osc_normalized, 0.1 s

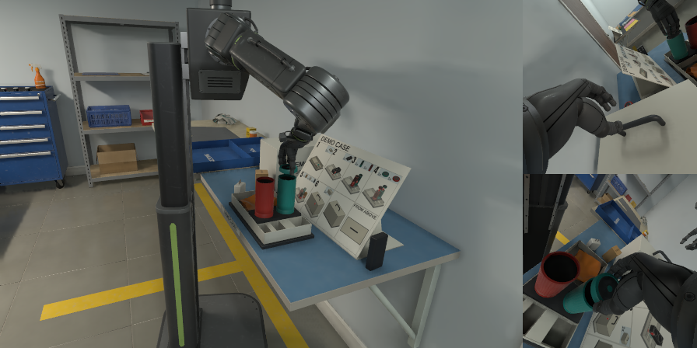R 257 -94 1010, 3 1 -100, -26 97 0, 51, tips 13 7 105, 18 70 105, 3 72 105, -11 66 102, -23 66 92. L 382 328 1122, 11 -17 -98, -53 82 -20, 27, tips 13 -19 104, 20 -59 106, 5 -59 105, -8 -34 55, -18 -33 50. Base. Camera 49 -1043 1357, 12 93 -36, 99 -12 3

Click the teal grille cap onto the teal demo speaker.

[0.000, 0.000, 0.000, 0.000, 0.000, 0.000, 0.08, 0.000, 0.000, 0.000, 0.000, 0.000, 0.000, 0.000, 0.000, 0.000, 0.000, 0.000, 0.000, 0.000, 0.000, 0.000, 0.003, 0.000, -0.001, 0.000, 0.000, 0.000, 0.32, 0.000, 0.000, 0.000, 0.000, 0.000, 0.000, 0.000, 0.000, 0.000, 0.000, 0.000, 0.000, 0.000, 0.000, 0.000, 0.000, 0.000, 0.000]
